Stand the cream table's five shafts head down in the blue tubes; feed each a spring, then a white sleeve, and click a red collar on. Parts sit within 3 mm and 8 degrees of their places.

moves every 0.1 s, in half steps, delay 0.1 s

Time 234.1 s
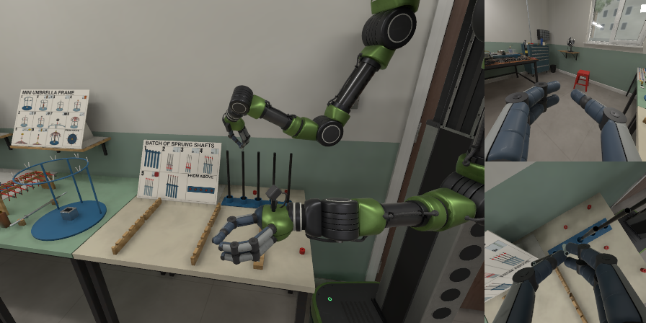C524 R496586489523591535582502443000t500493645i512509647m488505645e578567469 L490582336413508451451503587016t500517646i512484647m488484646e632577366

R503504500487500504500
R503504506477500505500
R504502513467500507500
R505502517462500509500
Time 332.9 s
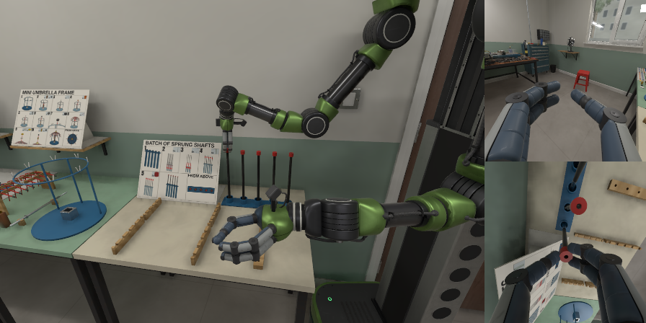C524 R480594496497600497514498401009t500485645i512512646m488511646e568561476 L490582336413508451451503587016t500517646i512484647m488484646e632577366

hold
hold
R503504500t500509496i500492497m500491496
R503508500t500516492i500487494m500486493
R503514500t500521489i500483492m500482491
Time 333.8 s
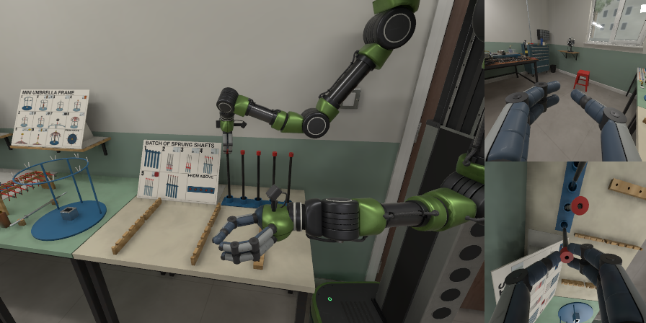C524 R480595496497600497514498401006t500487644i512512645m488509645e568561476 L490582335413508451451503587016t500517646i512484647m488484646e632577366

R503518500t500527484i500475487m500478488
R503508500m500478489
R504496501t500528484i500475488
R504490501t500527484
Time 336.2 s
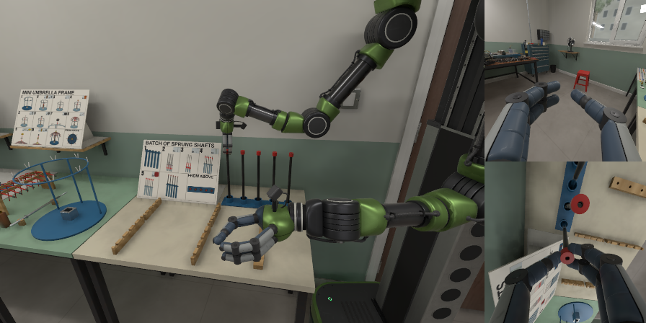C524 R480596495496600497514498401005t500488643i512512645m488507644e568561476 L491582335413508451451503587016t500517646i512484647m488484646e632577366

R504500501
R504492501
R504488501
R506488500
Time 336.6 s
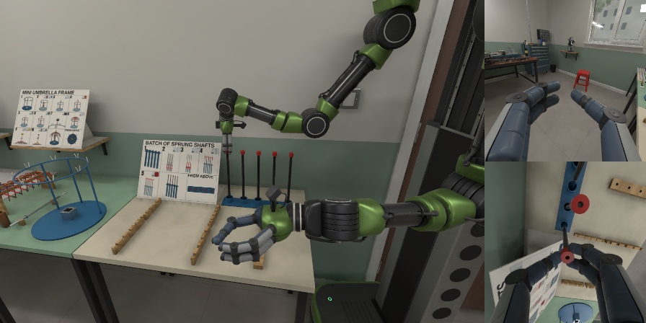C524 R480596496497600497514497401005t500488643i512513646m488508645e568561476 L490583336413508451451503587016t500517646i512484647m488484646e632577366

R506490500t500525486i500476488m500480490
R504498499t500520490i500480491m500485493
R503506500501500501500t500518491i500481492
R501508501m500485493
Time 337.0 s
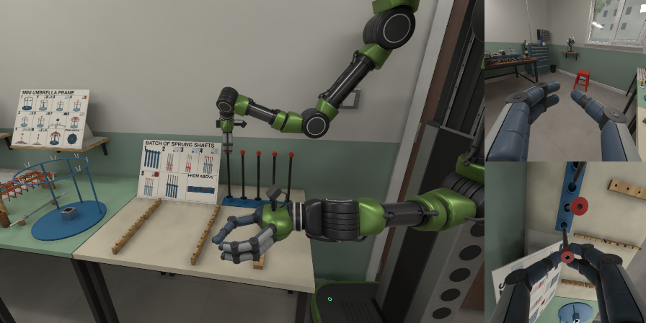C524 R481595496497600497514497401005t500488643i512513646m488508645e568561476 L490582336413508451451503587016t500517646i512484647m488484646e632577366

R501506501t500519491
hold
Rt500521490i500480491m500484492
Rt500524488i500478490m500482491
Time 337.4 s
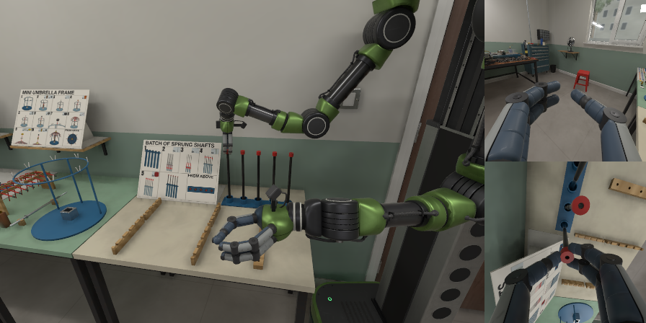C524 R480596496497600497514498401006t500488643i512513646m488508645e568561476 L490582336413508451451503587016t500517646i512484647m488484646e632577366

Rt500526485i500475488m500479489
Rt500527484i500474487m500478488
Rt500515493i500486495m500489495
Rt500499500i500499500m500501500
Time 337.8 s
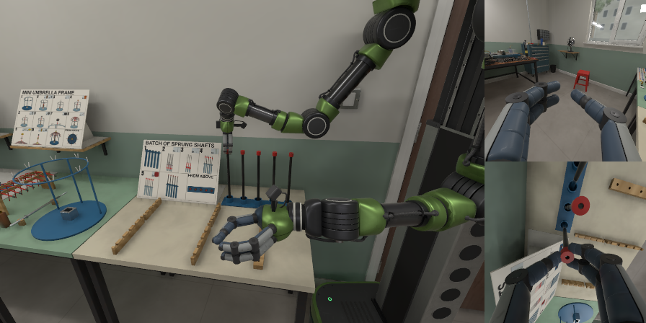C524 R480596496497600497514498401005t500488643i512513646m488508645e568561476 L490582336413508451451503587016t500517646i512484647m488484646e632577366

R501500499t500498500i500501500m500502500
Rt500497500i500503500m500503500
Rt500497500i500504500m500503500
R503500500t500492501i500509500m500512501
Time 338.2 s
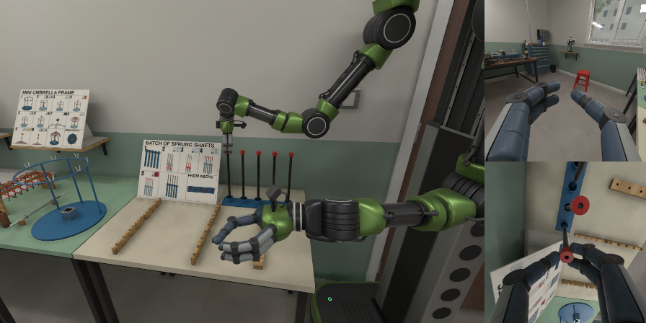C524 R480596496497600497514498401012t500484643i512516647m488510645e568561476 L490582336413508451451503587016t500517646i512484647m488484646e632577366

Rt500482501i500519499m500525501
Rt500478502i500522500m500527501
Rt500484501i500516500m500519501
hold
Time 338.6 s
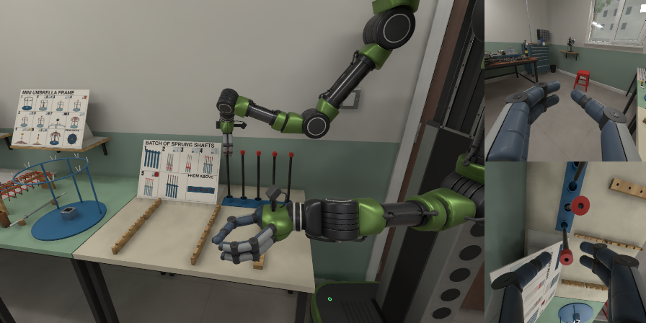C524 R480596496497600497514498401054t500464645i512536646m488535646e568561476 L490582336413508451451503587016t500517646i512484647m488484646e632577366

Rt500497500i500502500
hold
R503496500
R503490500
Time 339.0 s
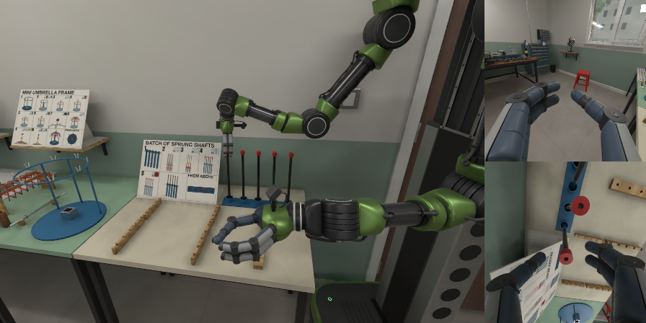C524 R480596496497600497514498401059t500461645i512538646m488538647e568561476 L490582336413508451451503587016t500517646i512484647m488484646e632577366

R503478500
R500466500
R506464486500494500500
R516472459501486499500
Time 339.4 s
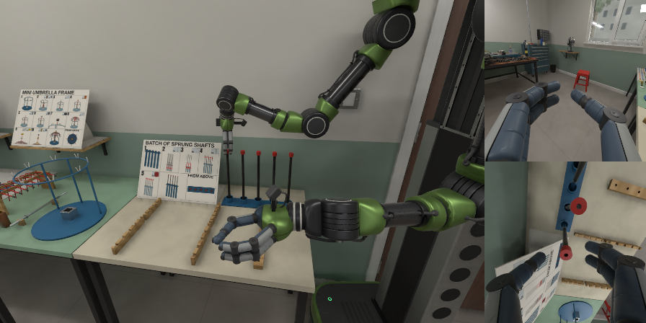C524 R480592495497600497515498401060t500461645i512538646m488538647e568561476 L490582336413508451451503587016t500517646i512484647m488484646e632577366

R528480428501476499500
R537484403503466497500
R541484390503462497500
R545486383503458497500
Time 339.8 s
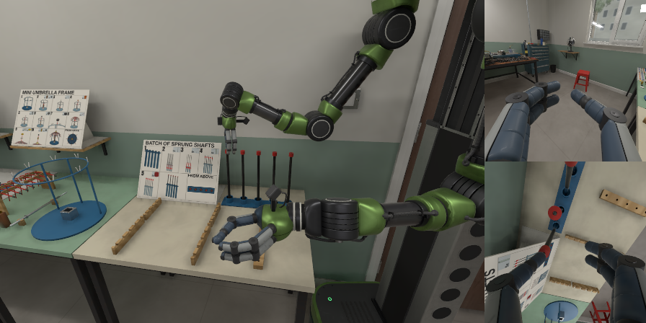C524 R485589482498600498531499405060t500461645i512538646m488538647e572564471 L490582336413508451451503587016t500517646i512484647m488484646e632577366

R544486382501458499500
R543488386501460499500
R537488403501466499500
R529490427501474499500
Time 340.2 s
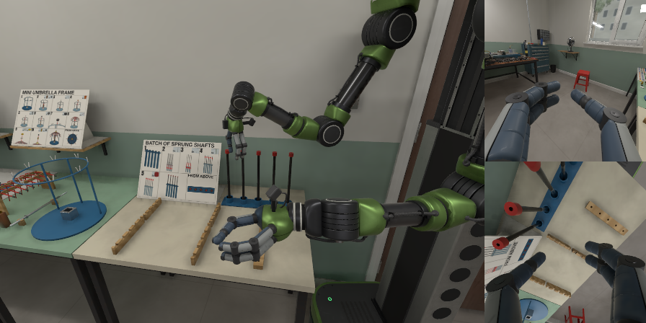C524 R492587463499600500551500414060t500461645i512538646m488538647e578567465 L490582335413508451451503587016t500517646i512484647m488484646e632577366

R519494454500482497500
hold
R504498490
R503498497
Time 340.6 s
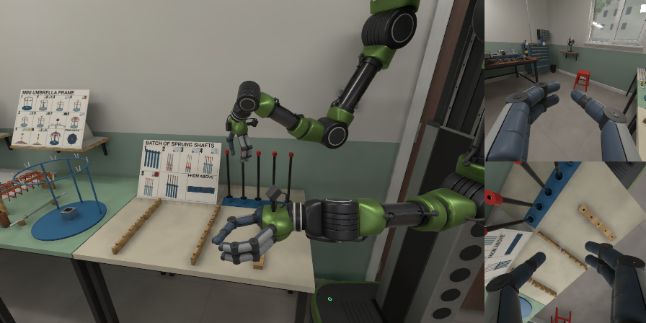C524 R494586457500600500558500418060t500461645i512538646m488538647e580567463 L490582335413508451451503587016t500517646i512484647m488484646e632577366

hold
hold
hold
hold
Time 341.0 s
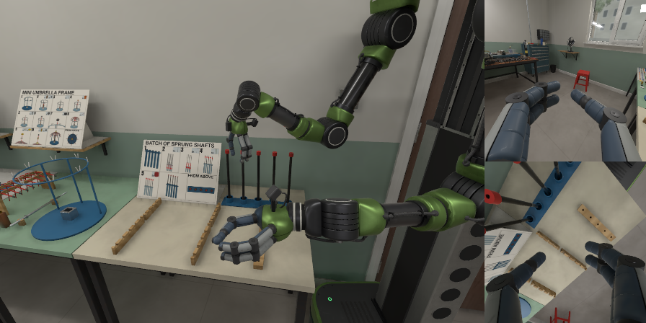C524 R494586457501600500558500418060t500461645i512538646m488538647e579567463 L490582335413508451451503587016t500517646i512484647m488484646e632577366

hold
hold
hold
hold
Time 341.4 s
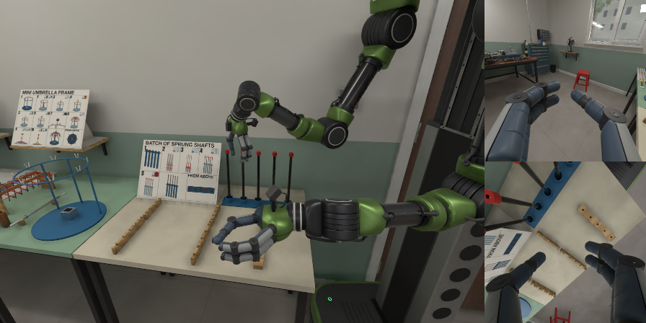C524 R494586457501600500558500418060t500461645i512538646m488538647e579567463 L490582335413508451451503587016t500517646i512484647m488484646e632577366

done
